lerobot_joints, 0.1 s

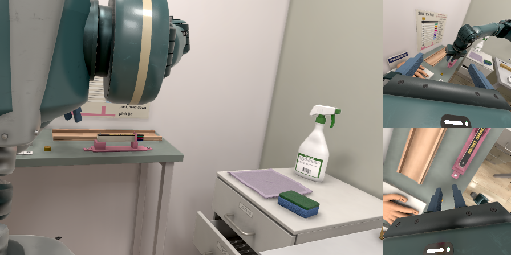R joints 98 26 -103 97 -101 87 114, 504 -124 104, 23 -21 -95, -67 -74 1, 26. L joints 18 21 5 136 -106 77 -13, 416 115 272, 53 -83 -18, -84 -54 4, 110. Torso joints 347. Camera -452 -138 318, 91 -34 -22, -32 -94 13
{"right_j1.pos": 97.6, "right_j2.pos": 26.3, "right_j3.pos": -103.4, "right_j4.pos": 97.1, "right_j5.pos": -101.2, "right_j6.pos": 86.6, "right_j7.pos": 113.6, "right_grip.pos": 24, "left_j1.pos": 18.4, "left_j2.pos": 21.0, "left_j3.pos": 5.2, "left_j4.pos": 136.5, "left_j5.pos": -106.4, "left_j6.pos": 76.6, "left_j7.pos": -13.0, "left_grip.pos": 100, "t1.pos": 346.7}

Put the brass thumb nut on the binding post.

{"right_j1.pos": 96.3, "right_j2.pos": 25.7, "right_j3.pos": -102.8, "right_j4.pos": 95.2, "right_j5.pos": -98.2, "right_j6.pos": 82.7, "right_j7.pos": 105.0, "right_grip.pos": 24, "left_j1.pos": 17.7, "left_j2.pos": 20.9, "left_j3.pos": 5.2, "left_j4.pos": 136.5, "left_j5.pos": -106.5, "left_j6.pos": 76.3, "left_j7.pos": -13.5, "left_grip.pos": 100, "t1.pos": 349.7}
